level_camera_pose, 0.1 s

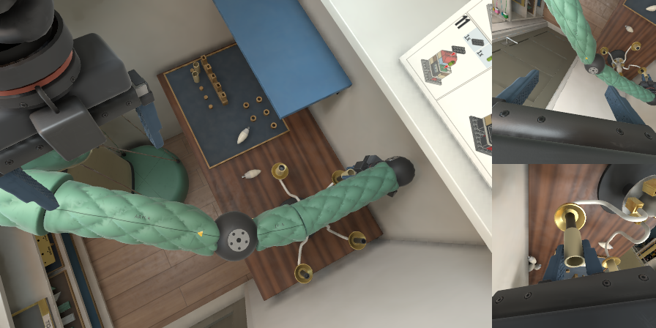R 390 945 199, -29 94 16, -53 -2 -85, 28. L -145 283 68, -3 96 -29, 77 20 61, 110. Base. Camera 1215, 2 97 24, 100 -2 0
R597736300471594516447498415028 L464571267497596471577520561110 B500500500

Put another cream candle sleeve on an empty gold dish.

R598739300471594516447499415023
